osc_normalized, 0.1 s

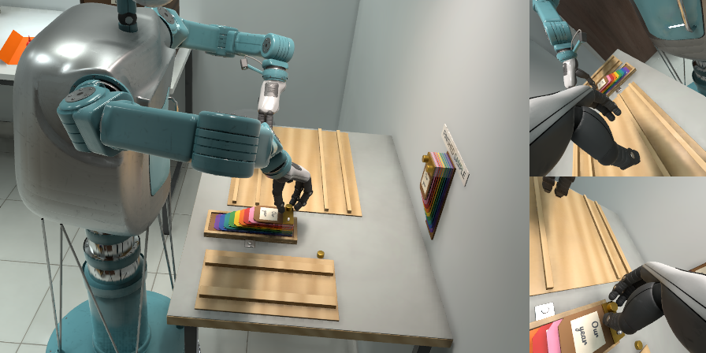R 448 -84 59, 0 -2 -100, 80 60 -1, 22, tips 15 27 124, 24 64 125, 6 64 125. L 375 165 98, 0 0 -100, -1 100 0, 65, tips 15 -7 124, 21 -86 125, 4 -86 125. Base. Camera 390 -1080 808, 0 83 -56, 100 5 7

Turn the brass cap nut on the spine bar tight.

[0.002, 0.000, 0.003, 0.004, -0.006, 0.111, 0.56, 0.000, 0.000, 0.000, 0.000, 0.000, 0.000, 0.000, 0.000, 0.000, 0.000, 0.000, 0.000, 0.000, 0.000, 0.000, -0.35, 0.000, 0.000, 0.000, 0.000, 0.000, 0.000, 0.000, 0.000, 0.000, 0.000, 0.000, 0.000]
